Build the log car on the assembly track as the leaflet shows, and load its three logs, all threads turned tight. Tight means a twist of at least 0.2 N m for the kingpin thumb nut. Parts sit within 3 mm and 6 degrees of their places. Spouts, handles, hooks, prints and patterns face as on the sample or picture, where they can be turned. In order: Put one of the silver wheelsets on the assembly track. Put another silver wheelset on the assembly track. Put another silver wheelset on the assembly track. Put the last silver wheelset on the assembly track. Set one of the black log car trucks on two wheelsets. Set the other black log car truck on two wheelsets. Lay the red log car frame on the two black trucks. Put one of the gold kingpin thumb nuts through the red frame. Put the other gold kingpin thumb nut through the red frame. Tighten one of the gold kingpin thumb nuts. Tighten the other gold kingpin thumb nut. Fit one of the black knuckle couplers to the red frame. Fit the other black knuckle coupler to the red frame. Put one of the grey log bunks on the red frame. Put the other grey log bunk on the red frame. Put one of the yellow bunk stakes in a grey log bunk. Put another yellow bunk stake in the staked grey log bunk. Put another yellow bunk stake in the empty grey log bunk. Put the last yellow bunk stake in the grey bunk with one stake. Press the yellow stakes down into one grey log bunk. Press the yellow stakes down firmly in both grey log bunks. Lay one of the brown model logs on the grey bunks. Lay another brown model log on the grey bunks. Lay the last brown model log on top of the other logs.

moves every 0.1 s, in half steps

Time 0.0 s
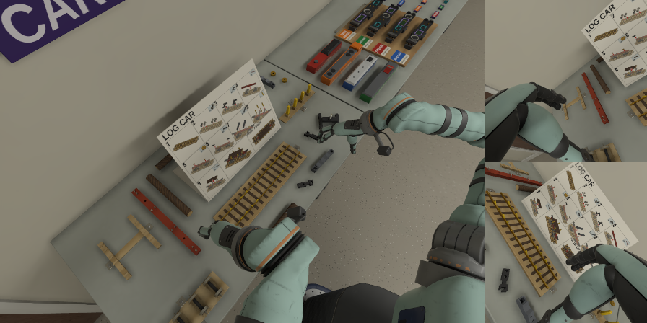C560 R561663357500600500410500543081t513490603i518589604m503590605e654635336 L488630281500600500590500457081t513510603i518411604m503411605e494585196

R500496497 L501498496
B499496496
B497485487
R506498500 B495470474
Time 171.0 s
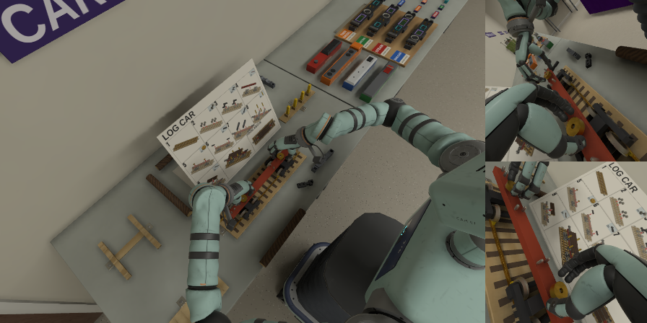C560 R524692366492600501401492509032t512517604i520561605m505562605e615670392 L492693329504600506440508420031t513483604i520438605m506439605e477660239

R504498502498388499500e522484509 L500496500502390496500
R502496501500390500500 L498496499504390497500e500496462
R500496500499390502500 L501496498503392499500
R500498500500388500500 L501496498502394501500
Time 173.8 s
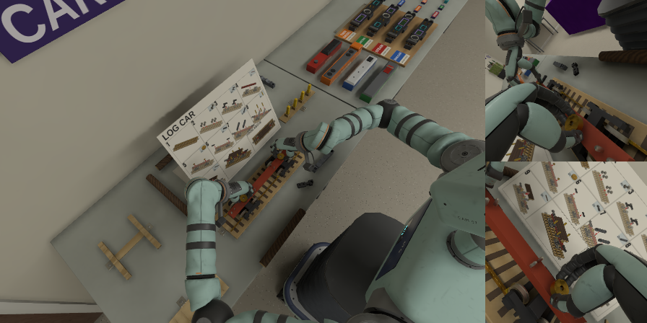C560 R524693366493600504418492557017t511524604i520553605m505555604e610670390 L491694329507600505412508453016t513474604i520444605m506446604e478658245

R499502497499586497500 L503500499496604503500
R500502496499578497500 L504502497496600503500
R500502496501550498500m500494497 L502502496498568504500
R500502496501518498500 L502500496499528502500
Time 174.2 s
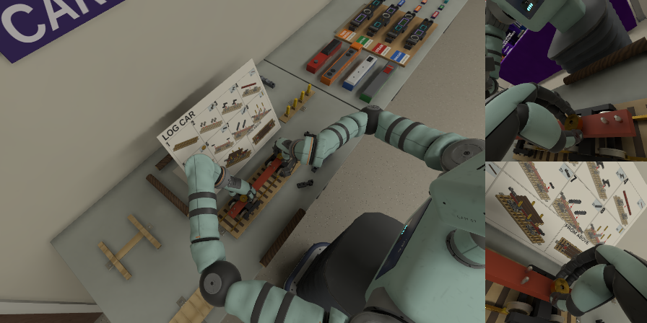C560 R524694366496600505452493587017t513525603i520554605m504555604e597670385 L491694329507600500401507509016t513474604i520444605m506446604e481653263

hold
hold
R500498496t502510497m500495498 L500498496t500489497i500506499
R500496496501500498500t501504499i500498499m500498499 L500496496t500495499i500502500m500502500
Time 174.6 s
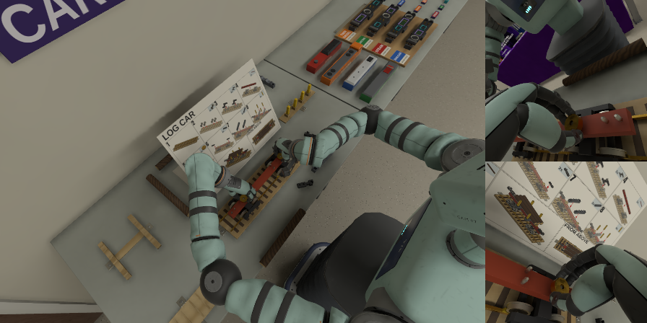C560 R524694366496600505452494588017t513525603i520554605m504556604e596670385 L491694329507600500401507510017t513474604i520444605m506446604e482653264

R500494496t500499500i500501500m500501500 L500494496t500501500i499500500m500499500
R500492496503494499500t500499500i500501500 L499494497500494500500t500501500i499499500
R501492498504460502500t500498500i500502500m500502500 L499494497500454500500t500502500i500498500m500498500
R503490499505422503500t500498500i500502500m500502500 L502492496501412498500t500502500i500498500m500498500
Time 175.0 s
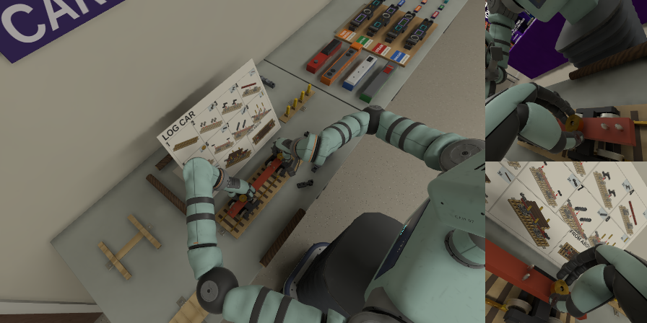C560 R523693366495600505435493576021t513523604i520556605m504558604e599671386 L491693329507600501401507486022t513477604i520441605m506443605e480654260

R503492499504400502500t500496500i500504500m500504500 L505492494503394499500t500505500i500496500m500496500
R504494500501392503500m500502500 L505494494502390496500t500506500i500496500m500495500
R506496501499390502500m500501500 L505496498502388496500i500498500
R504498502499388502500t500498500i500502500 L503498499502388496500
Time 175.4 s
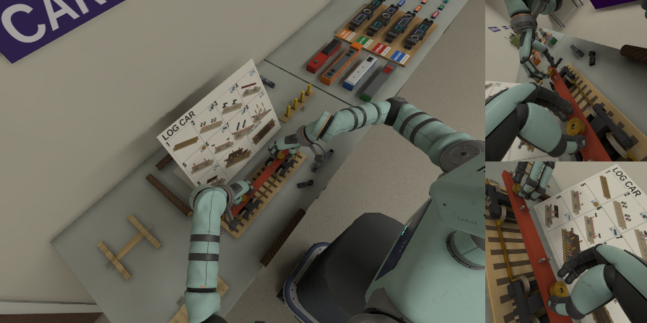C560 R524692366492600501400492504028t512520604i520560605m504560604e616669392 L491692329504600507445508417031t513482604i520438605m506439605e477658238

R501498503497388501500t500498501m501501501 L501498498502390496500e497492442
R502496501498390499500t500498501i500502500 L501498498503394499500
R502496501500390500500m501501501e452496493 L501496498502396501500
R500498500500390500500t500499500 L501496498502398501500
